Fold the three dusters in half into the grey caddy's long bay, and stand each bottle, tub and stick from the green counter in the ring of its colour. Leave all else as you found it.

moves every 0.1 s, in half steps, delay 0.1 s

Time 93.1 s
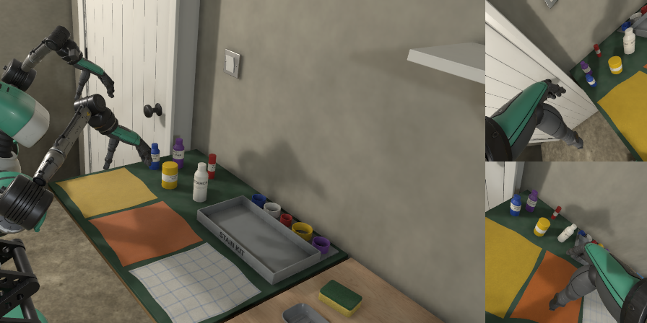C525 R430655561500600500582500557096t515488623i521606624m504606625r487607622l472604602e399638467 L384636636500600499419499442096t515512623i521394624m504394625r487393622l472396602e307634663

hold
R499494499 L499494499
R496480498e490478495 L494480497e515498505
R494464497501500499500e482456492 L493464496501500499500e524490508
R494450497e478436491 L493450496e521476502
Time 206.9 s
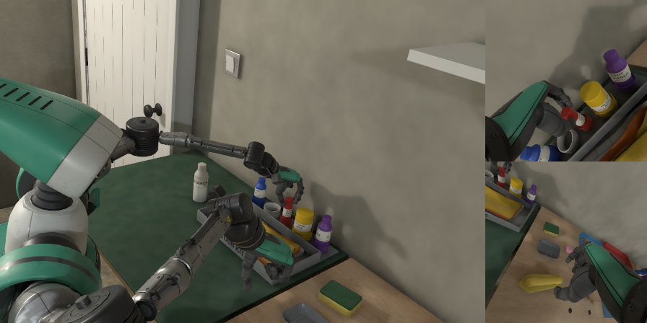C525 R532648438500600500590500544038t515510624i515583625m506543575r490540566l479539559e479599347 L555680572517598514412521457025t515476625i524438625m507435626r489458556l478458551e441636564

L461440514499492501500t500513500i500483500m500485499r500502506l500501503
L431452526499488501500t500516500i499481500m500484499r500501505l501502506e440482523
L407472535496484501500t500510500i499486500m500488500
L393486540496480501500t500504500r500500502l500500503
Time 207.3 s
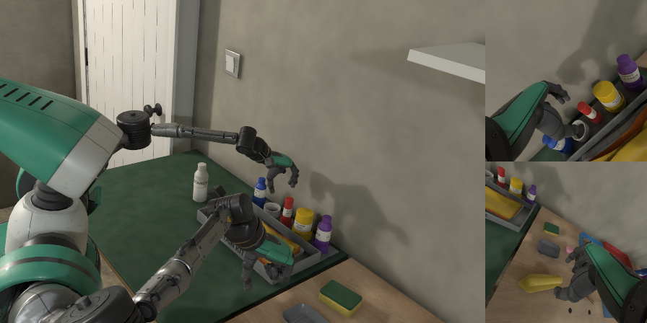C525 R532648438500600500590500544038t515510624i515583625m506543575r490540566l479539559e479599347 L545669576516598514415521452058t515491625i524418625m507417625r490460562l478460556e434632567

L391488542496480501500r500500502l500500502
L391488542497480503500r500500502
L393486540496480504500r500500502
L393486540494480503500r500500502l501500501
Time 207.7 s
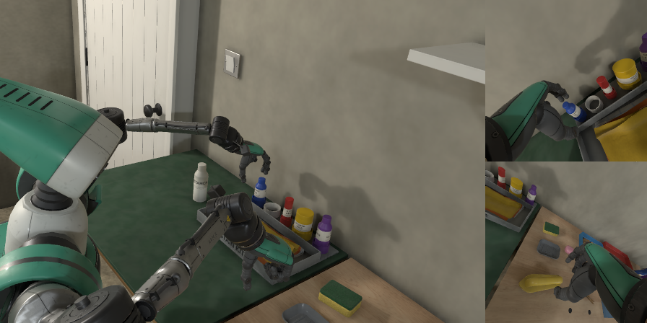C525 R532648438500600500590500544038t515510624i515583625m506543575r490540566l479539559e479599347 L523667584513598514423519439065t515493625i523413625m507413626r490460564l478461559e415634572

L392488543496480501500
L392488543497480503500
L393488540496480504500
L400488536496482504500
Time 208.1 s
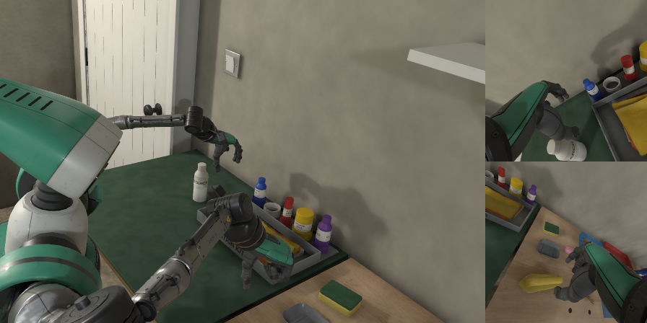C525 R532648438500600500590500544038t515510624i515583625m506543575r490540566l479539559e479600347 L500664592511599513432517428064t515493625i523413625m507413626r490460566l479461559e397637572

L411490534497484503500
L434492526499488501500
L458496517499492501500
L483498508
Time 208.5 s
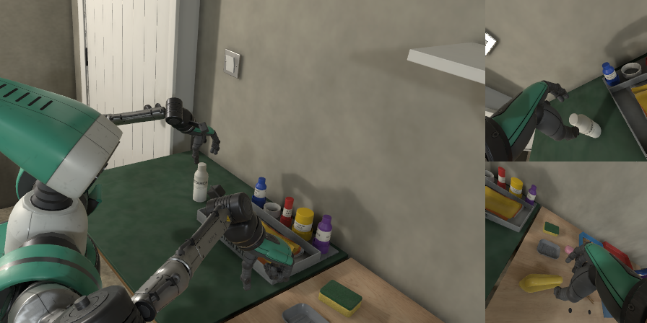C525 R532648438500600500590500544038t515510624i515583625m506543575r490540566l479539559e479599347 L484662598509599512440515422064t515493625i523413625m507413626r490460566l479461559e383640568

hold
L500500500
hold
hold
hold
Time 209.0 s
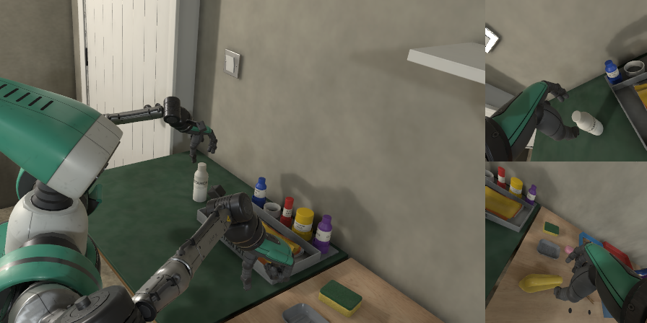C525 R532648438500600500590500544038t515510624i515583625m506543575r490540566l479539559e479599347 L482662599508599512440514421064t515493625i523413625m507413626r490460566l479461559e381640568

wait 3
L501510499t500496500i500505500m500505500
L504524499e499508501
L503536500i500505500m500505500
L501540501t500497500i500505500m500505500
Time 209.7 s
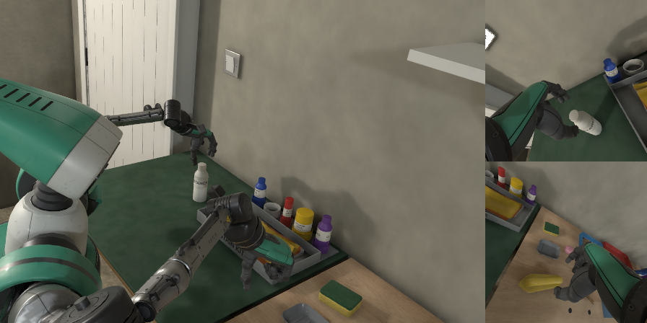C525 R532648438500600500590500544038t515510624i515583625m506543575r490540566l479539559e479600347 L483665599508599511440514421057t515490625i523418625m507417626r490460566l479461559e381641568

L500536500t500497500i500505500m500506500
L500528500t500496500i500505500m500506500
L500514500t500496500i500505500m500506500
L500506500t500496500i500505500m500506500
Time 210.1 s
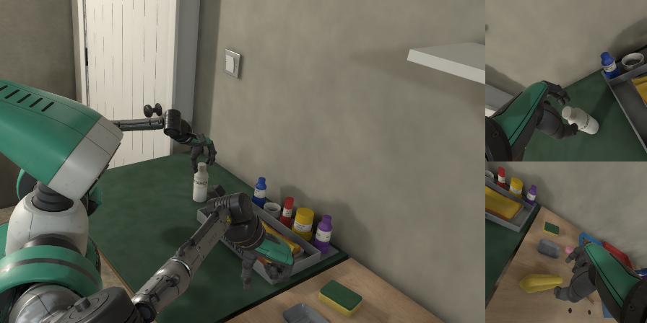C525 R532648438500600500590500544038t515510624i515583625m506543575r490540566l479539559e479600347 L483672599508599512440514421047t515486625i523423625m507424626r490460566l479461560e380642567

Lt500496500i500505500m500506500
Lt500495500i500505500m500506500
Lt500495500i500505500m500506500
Lt500495500i500505500m500506500
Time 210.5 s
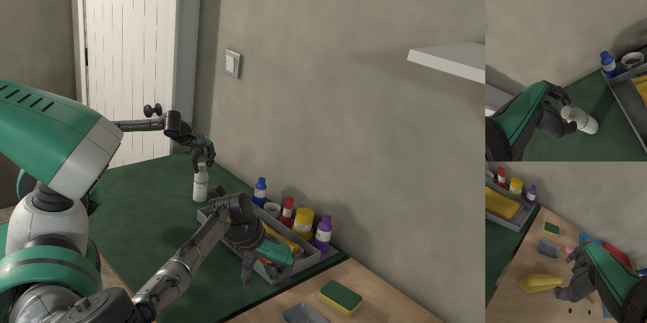C525 R532648438500600500590500544038t515510624i515583625m506543575r490540566l479539559e479600347 L483673599508599511440514421036t515481625i523430625m507432626r490460566l479461559e380642567

Lt500494500i500505500m500506500
Lt500494500i500505500m500506500
Lt499494500i500505500m500506500
Lt499499499i500505500m500501499
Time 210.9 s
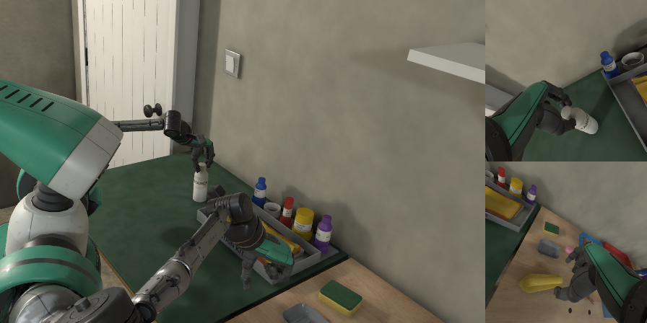C525 R532648438500600500590500544038t515510624i515583625m506543575r490540566l479539559e479600347 L483673599508599511440514421024t516476625i523436625m507437626r490460566l479461559e380642567

Li500505500
Li500506500
Lt500493499i500501499m499505499
Lt501487498i499502498m499507498r500499498l500500498
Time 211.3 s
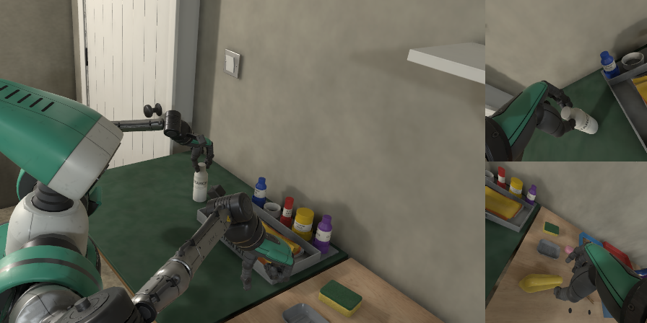C525 R532648438500600500590500544038t515510624i515583625m506543575r490540566l479539559e479600347 L483673599508599511440514421023t515477624i524440626m507437626r490460566l479461560e380642567

Lt502484497i499503498m499507498r500500497
L499498499i499505498m500507497l501500497
L499488499m500508497r500500497
L501474499i499506498r500500497l501499498
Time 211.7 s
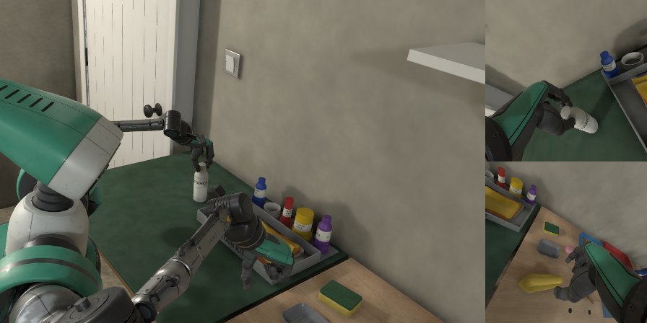C525 R532648438500600500590500544038t515510624i515583625m506543575r490540566l479539559e479600347 L483673599508599511440514421021t515474625i524439625m506438626r490460563l479461557e380642567

L509450497500504500500l500500498
L517432495500512500500r500500497l500500498
L537438490500522500500t501484496i499507498m500509496l500500498
L557460488500532500500t501482495r500499497l500499498
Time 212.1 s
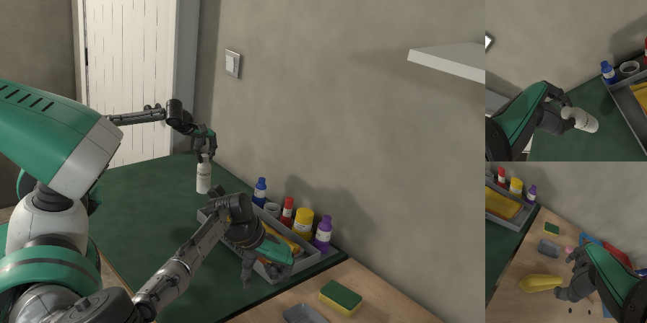C525 R532648438500600500590500544038t515510624i515583625m506543575r490540566l479539559e479600347 L486662598509599511436514424021t516474625i523439625m506438626r490460560l479460554e383641568

L567480487500536500500l500499498
L570488487501538499500r500499498l500499498
L568490485501538499500r500499499l500499498
L567490484500538500500e548482510
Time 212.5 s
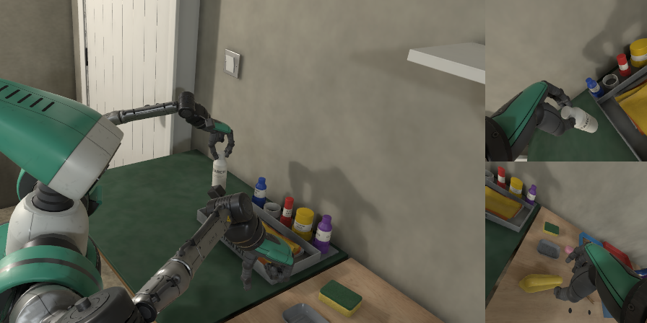C525 R532648438500600500590500544038t515510624i515583625m506543575r490540566l479539559e479600347 L500658595511599508419514444020t516474624i524440625m507438626r490459557l478459552e392638571

L569492480500536500500e551480507
L570492475501536499500r500499499e555480506
L575496463500536500500e559482502
L581494452499534499500e565482499
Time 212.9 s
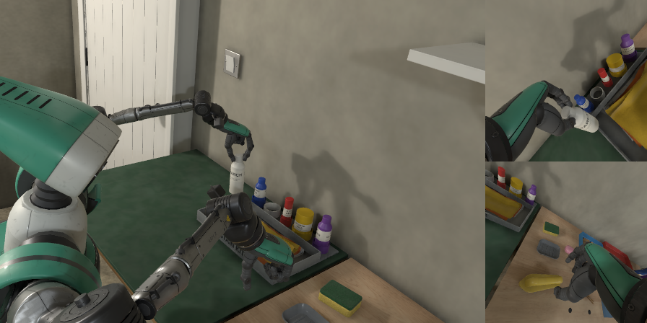C525 R532648438500600500590500544038t515510624i515583625m506543575r490540566l479539559e479599347 L514657591512599505407513467020t516474624i524440625m507438626r490458556l478458551e403635572

L588500451499528499500e574482497
L591506459501520499500
L590510485501512499500
L582512508499508499500
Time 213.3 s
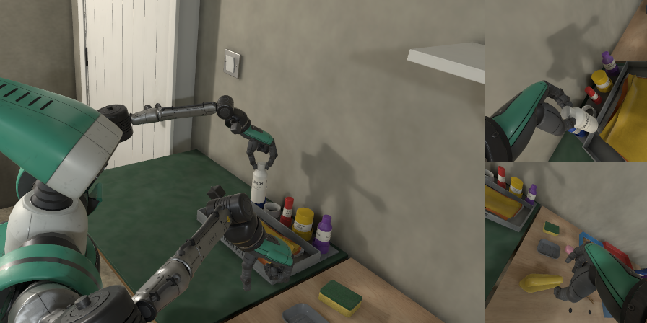C525 R532648438500600500590500544038t515510624i515583625m506543575r490540566l479539559e479599347 L533658582513599502402513485020t516474624i524440625m507438626r490458556l478458551e419631571

L559514519
L536508515
L515502508501500499500
hold
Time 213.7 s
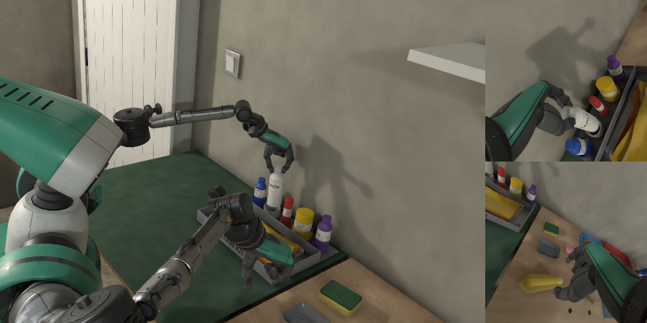C525 R532648438500600500590500544038t515510624i515583625m506543575r490540566l479539559e479599347 L545660585513599501402513487020t516474624i524440625m507438626r490458556l478458551e432630568

hold
hold
hold
hold
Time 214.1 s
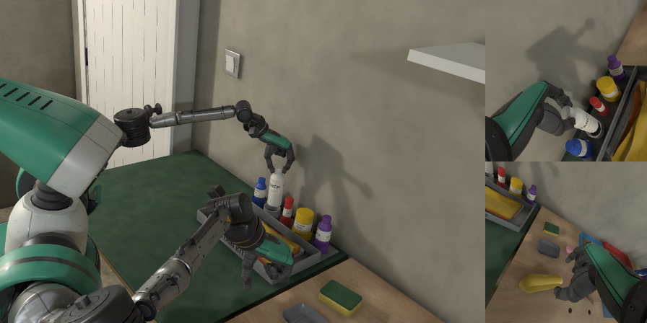C525 R532648438500600500590500544038t515510624i515583625m506543575r490540566l479539559e479599347 L545660585514599502402514488020t516474624i524440625m507438626r490458556l478458551e433631567

L500502503503500503500
L500508503504500507500
L501520501
L500532500503500503500
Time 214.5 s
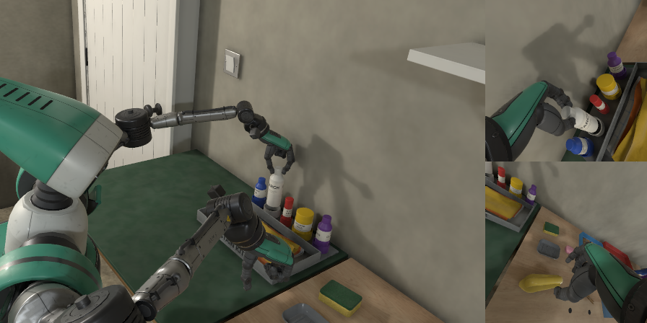C525 R532648438500600500590500544038t515510624i515583625m506543575r490540566l479539559e479599347 L545662586511599503401511488020t516474624i524440625m507438626r490458556l478458551e434630567

L500534500501500501500
L499530499
L499524499
L499518499e496498501
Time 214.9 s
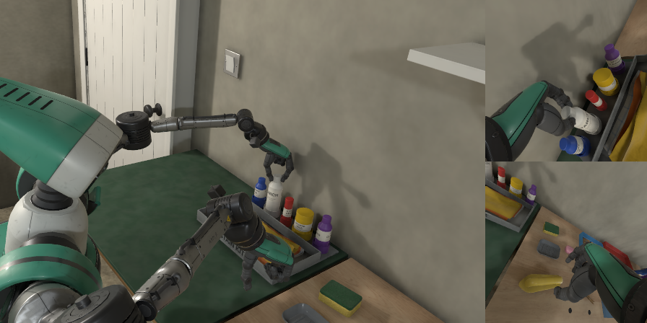C525 R532648438500600500590500544038t515510624i515583625m506543575r490540566l479539559e479599347 L545669586510599504401510488020t516474624i524440625m507438626r490458556l478458551e434633567

L500508500
hold
Lt500483496i499507498r499499500
hold
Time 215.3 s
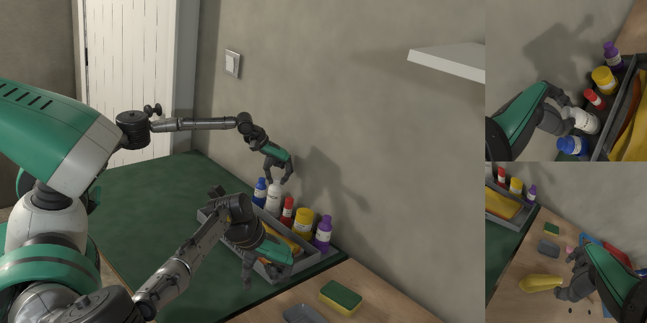C525 R532648438500600500590500544038t515510624i515583625m506543575r490540566l479539559e479599347 L545671586510599504401510488020t516474624i524440625m507438626r490458556l478458551e434632567

L500500500t500487497i499506499m499507498r500499500
L499498499t500495499i499502499m500502499r501500500
L499496499t501500500i500499500m500499500
L499490499t501501500i500498500m500499500r500501500
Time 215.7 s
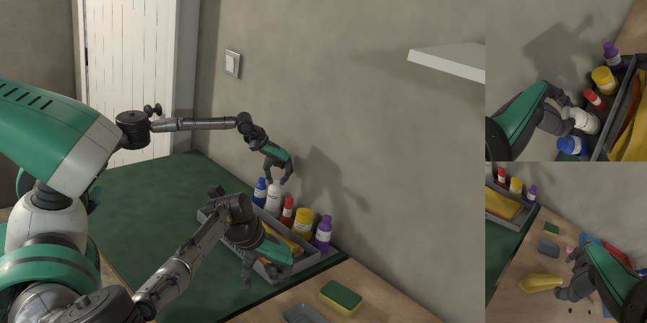C525 R532648438500600500590500544038t515510624i515583625m506543575r490540566l479539559e479599347 L545671585510599504401510488022t515475625i524440625m507437626r490457556l478458551e434632567

L499482499t501502500i500498500m500498500
L497460497t500502500i500497500m500498500
L489446494t500505500i500493500m500493500r500501501l500501501
L461448476t500509499i500487500m500488499r500500503
